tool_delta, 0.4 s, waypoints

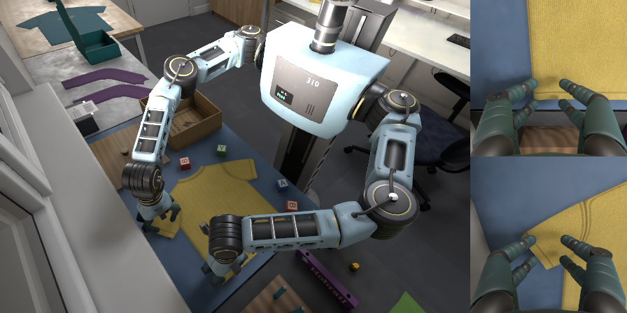R -190 684 305, 0 100 0, 77 0 64, 35, tips 19 -26 131, 19 26 131, -19 26 131, -19 -26 131. L 1 684 174, 0 100 0, 77 0 64, 30, tips 19 23 131, 19 -23 131, -19 -23 131, -19 24 131. Base. Camera 716, 3 78 63, 100 -4 0

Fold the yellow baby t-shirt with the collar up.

R500500510500500500501i500500500m500500500r500500500 L501500510500500500501t500500500i500500500m500500500r500499500 B500500500
